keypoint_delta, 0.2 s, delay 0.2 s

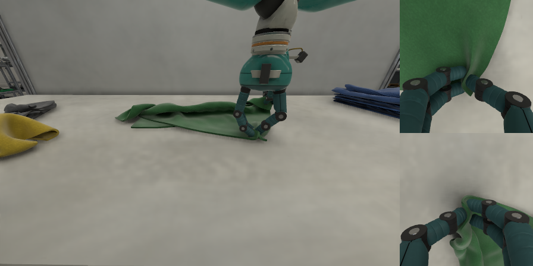R 214 93 447, 1 100 -8, 0 -8 -100, 0, tips 0 -7 142, 12 8 145, -12 10 145. L 123 128 290, 1 100 -1, 93 -1 -36, 0, tips 0 7 142, 12 -8 144, -12 -7 144. Base. Head 0 25. Camera 944, 0 42 91, 100 0 0

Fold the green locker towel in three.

R498493499502500502502500502t500524486i500481490m500479489 L498488497499501500499501501t500476485i500519491m500519491 B500500500 E500499
